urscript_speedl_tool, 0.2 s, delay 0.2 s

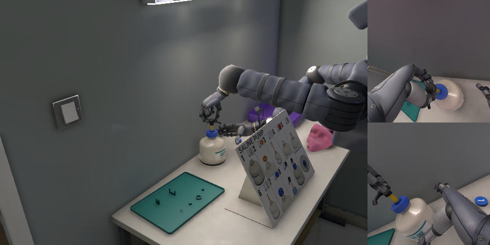R 158 682 1369, -83 39 -40, -44 0 90, 96, tips 15 -36 106, 22 130 107, 4 130 108, -13 131 105, -30 123 86. L 92 568 1331, 3 100 -1, 100 -3 0, 23, tips 17 -26 124, 24 -64 125, 6 -64 124, -10 -43 56, -22 -42 51. Base. Camera 775, -2 40 92, 100 6 0

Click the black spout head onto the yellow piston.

speedl(in_tool([0.000, 0.000, 0.000, 0.00, 0.00, 0.00]), a=5) # right
rq_move(0) # right
set_thumb([0.000, 0.000, 0.000]) # right
set_index([0.000, 0.000, 0.000]) # right
set_middle([0.000, 0.000, 0.000]) # right
set_ring([0.000, 0.000, 0.000]) # right
set_little([0.000, 0.000, 0.000]) # right
speedl(in_tool([0.000, 0.000, 0.000, 0.00, 0.00, 0.00]), a=5) # left
rq_move(171) # left
set_thumb([0.000, 0.014, 0.002]) # left
set_index([0.001, -0.017, 0.001]) # left
set_middle([0.000, -0.018, 0.001]) # left
set_ring([0.000, 0.000, 0.000]) # left
set_little([0.000, 0.000, 0.000]) # left
set_base([0.000, 0.000, 0.00])
